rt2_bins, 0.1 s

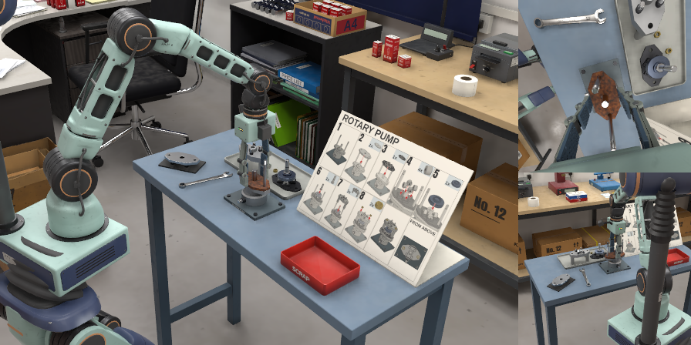R 471 -209 94, 0 0 -100, 97 -25 0, 58. Base. Camera -782 -1147 981, 70 52 -49, 60 -80 2

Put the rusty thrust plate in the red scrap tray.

0 128 128 131 128 128 128 170 128 128 128
